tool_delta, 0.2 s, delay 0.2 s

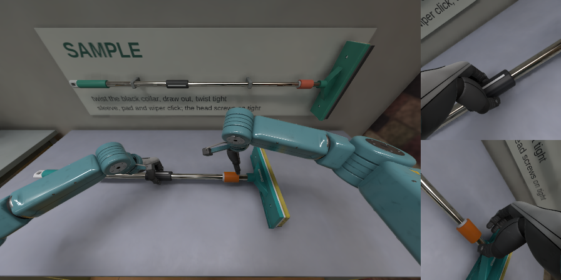R 94 403 317, 22 95 -24, 2 24 97, 39, tips 15 20 124, 21 74 125, 4 74 125. L -203 491 316, 22 96 -20, -1 -20 -98, 9, tips 15 -36 123, 20 -60 124, 4 -60 124. Base. Head 0 41. Camera 532, 0 66 75, 100 0 0

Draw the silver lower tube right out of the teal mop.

R500500500500500500501t500500500i500500500m500500500 L501499498464500494491t501492498i500506499m500503500 B500500500
